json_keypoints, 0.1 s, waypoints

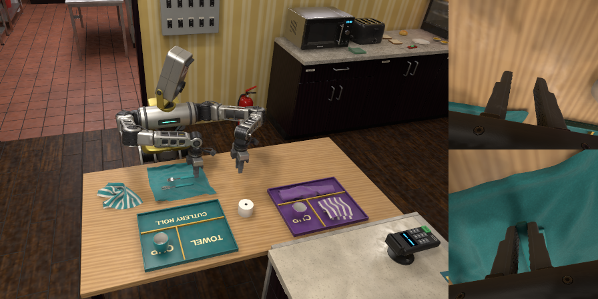R 386 78 47, 0 0 -100, 100 1 0, 13. L 466 275 107, -1 0 -100, 100 0 -1, 28. Base. Camera 1707 -229 1178, -77 26 -58, 29 95 4
{"right": {"points": [385.6, 78.7, 167.1, 369.7, 78.2, 47.0, 402.6, 78.5, 47.2]}, "left": {"points": [467.0, 275.4, 227.3, 490.2, 275.4, 107.1, 442.3, 275.5, 107.4]}, "base": [0.0, 0.0, 0.000]}

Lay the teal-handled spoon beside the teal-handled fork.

{"right": {"points": [385.5, 78.4, 165.1, 371.9, 78.2, 45.0, 400.4, 78.5, 45.2]}, "left": {"points": [467.0, 275.3, 227.3, 490.2, 275.8, 107.1, 442.3, 275.2, 107.4]}}
